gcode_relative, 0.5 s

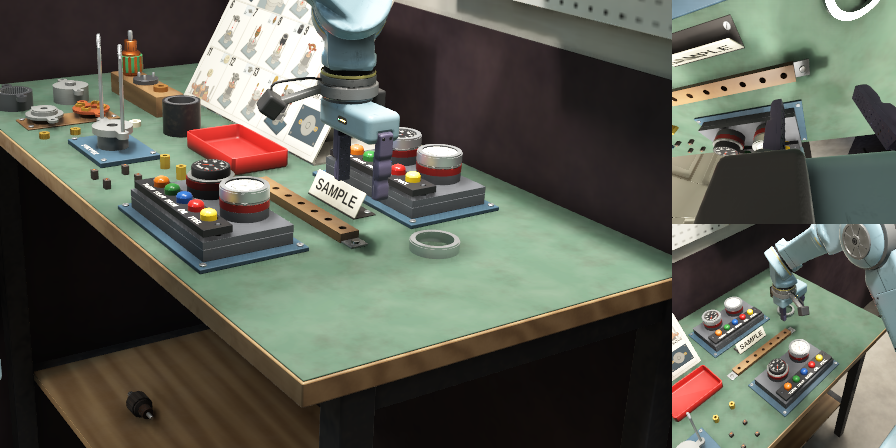R 593 -118 84, 0 0 -100, -1 -100 0, 68. Camera -102 -1146 496, 52 78 -36, 84 -55 3

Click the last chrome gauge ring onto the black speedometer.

G91 G1 X64.2 Y-47.1 Z-38.5
